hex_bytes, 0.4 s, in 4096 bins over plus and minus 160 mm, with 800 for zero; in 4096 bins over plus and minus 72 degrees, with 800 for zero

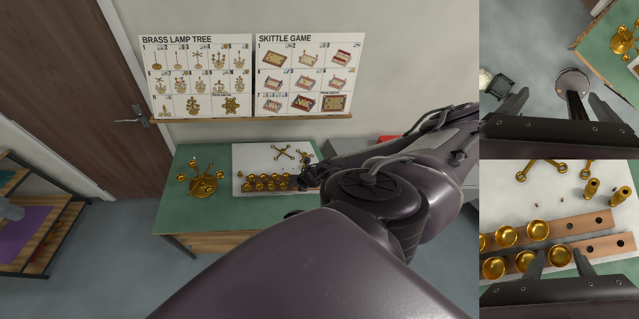R 284 700 423, 2 91 41, 100 0 -7, 52. L -408 250 61, 0 100 0, 78 0 62, 110. Base. Head -39 50. Camera 752, 0 77 64, 100 0 0

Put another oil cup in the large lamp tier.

7E480183180080080086A7FB7FC7FF800800800000800800800800800
